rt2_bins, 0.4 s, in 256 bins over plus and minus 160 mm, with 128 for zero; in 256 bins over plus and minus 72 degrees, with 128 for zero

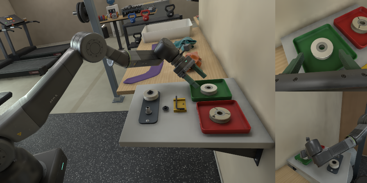R 836 205 55, 51 -56 -66, -74 -67 0, 88. Camera 495 -420 467, 7 85 -52, 96 -19 -19

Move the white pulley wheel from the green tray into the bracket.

0 141 113 111 128 128 128 52
